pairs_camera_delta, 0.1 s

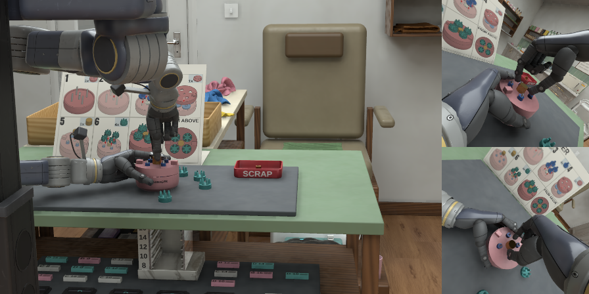R -152 15 1747, 1 98 20, -16 -20 97, 14, tips 15 27 124, 15 67 126, 7 43 74, -10 40 66, -22 39 59. L -151 57 1754, 95 28 -17, -27 40 -87, 96, tips 15 10 123, 23 -106 124, 4 -102 126, -12 -101 123, -28 -97 106. Base. Camera 485, -1 -98 -22

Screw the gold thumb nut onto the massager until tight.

R: position x=+1 y=+1 z=+1 rotation rx=-0.3 ry=-26.0 rz=-5.2 grip=-1 thumb thumb_x=+0 thumb_y=-1 thumb_z=+0 index index_x=+0 index_y=+0 index_z=+0 middle middle_x=+0 middle_y=+0 middle_z=+0 ring ring_x=+0 ring_y=+0 ring_z=+0 little little_x=+0 little_y=+0 little_z=-1 | L: position x=+1 y=+5 z=+1 rotation rx=-1.0 ry=-0.1 rz=+0.4 grip=-12 thumb thumb_x=-1 thumb_y=-11 thumb_z=+2 index index_x=-4 index_y=+7 index_z=+2 middle middle_x=+0 middle_y=+11 middle_z=+1 ring ring_x=+2 ring_y=+4 ring_z=+0 little little_x=+0 little_y=-1 little_z=-1 | base forward=+0 left=+0 turn_left=+0.0
